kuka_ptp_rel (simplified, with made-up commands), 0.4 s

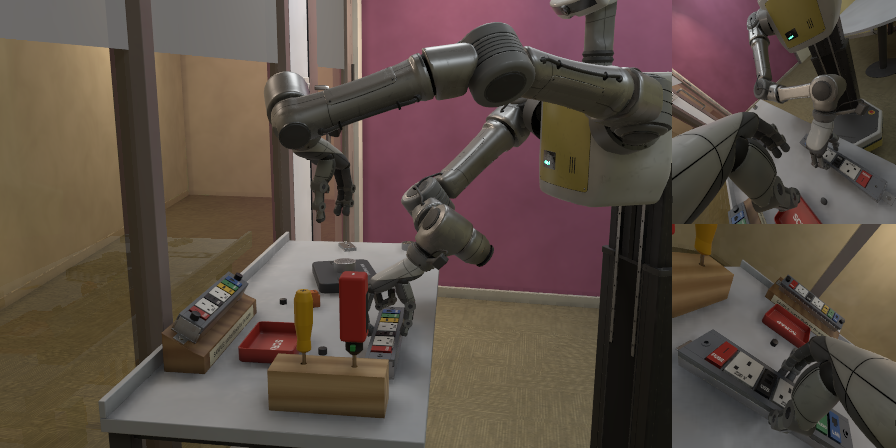R joints 57 -2 -77 82 18 -102 109, 573 168 842, 2 1 -100, 94 -35 1, 49, tips 13 18 134, 25 83 136, 7 84 135, -11 46 60. L joints 99 45 -120 48 -17 92 56, 685 201 1092, -1 -1 -100, 64 77 -1, 53, tips 13 -16 134, 25 -86 135, 7 -85 136, -11 -44 71. Torso joints 757. Base. Camera 879 1396 1325, -16 -96 -21, -99 17 -2

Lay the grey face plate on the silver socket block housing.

R: GRIP(53.9)
R: SET_thumb({thumb_x -0.3, thumb_y -23.0, thumb_z 4.1})
R: SET_index({index_x 1.1, index_y 13.4, index_z 1.1})
R: SET_middle({middle_x 0.7, middle_y 11.5, middle_z 2.4})
L: PTP_REL {A1 -0.02, A2 -0.02, A3 0.00, A4 -0.07, A5 0.01, A6 0.04, A7 -0.02}
L: GRIP(53.7)
